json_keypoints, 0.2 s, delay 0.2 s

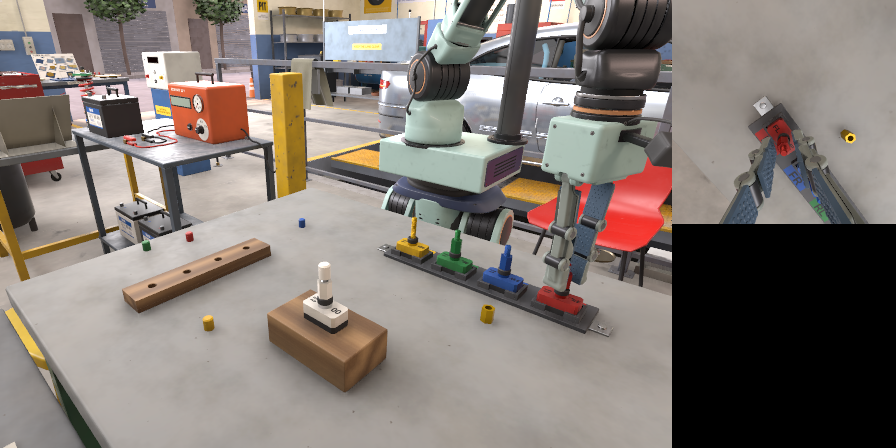R 394 411 946, 1 0 -100, 94 -35 1, 24. Base. Camera 917 512 1201, -67 -63 -39, -68 73 -1
{"arm": {"points": [393.4, 411.6, 1065.5, 373.4, 419.0, 945.4, 414.8, 403.5, 945.7]}, "base": [0.0, 0.0, 0.000]}

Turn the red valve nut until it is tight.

{"arm": {"points": [394.0, 411.5, 1065.3, 375.4, 399.3, 945.3, 412.6, 423.3, 945.3]}}
